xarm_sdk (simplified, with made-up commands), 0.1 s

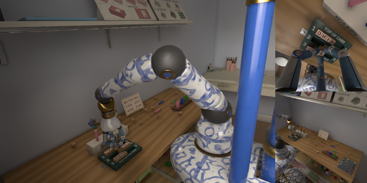R 420 252 77, -2 -5 -100, 6 -100 4, 14, tips 0 -13 145, 14 7 146, -15 7 146. Base. Camera -120 653 546, 64 -70 -32, -75 -65 -9
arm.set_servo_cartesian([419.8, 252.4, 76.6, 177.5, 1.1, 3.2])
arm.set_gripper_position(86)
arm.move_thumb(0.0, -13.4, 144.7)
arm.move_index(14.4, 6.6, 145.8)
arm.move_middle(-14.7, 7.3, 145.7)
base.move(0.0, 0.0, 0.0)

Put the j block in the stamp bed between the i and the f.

arm.set_servo_cartesian([419.6, 252.5, 58.1, 177.9, 1.0, -0.3])
arm.set_gripper_position(1)
arm.move_thumb(0.0, -10.3, 143.4)
arm.move_index(2.9, 3.3, 140.6)
arm.move_middle(-3.8, 4.9, 140.7)
base.move(-0.1, 0.0, 0.0)
